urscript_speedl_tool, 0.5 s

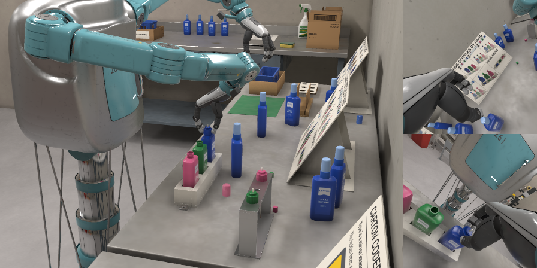R 18 502 1422, 0 100 1, -93 0 37, 20, tips 15 30 124, 21 66 126, 4 65 125. L 190 341 1713, 0 100 0, -85 0 52, 48, tips 15 -15 124, 21 -78 125, 4 -78 125. Base. Camera 649, 0 34 94, 100 1 0

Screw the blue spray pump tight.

speedl(in_tool([0.001, -0.001, 0.001, 0.02, 0.00, 1.97]), a=5) # right
rq_move(242) # right
set_thumb([0.001, 0.013, -0.004]) # right
set_index([0.000, -0.008, -0.004]) # right
set_middle([0.000, -0.006, -0.003]) # right
speedl(in_tool([0.000, 0.000, 0.000, 0.00, 0.00, 0.00]), a=5) # left
rq_move(127) # left
set_thumb([0.000, 0.000, 0.000]) # left
set_index([0.000, 0.000, 0.000]) # left
set_middle([0.000, 0.000, 0.000]) # left
set_base([0.000, 0.000, 0.000])
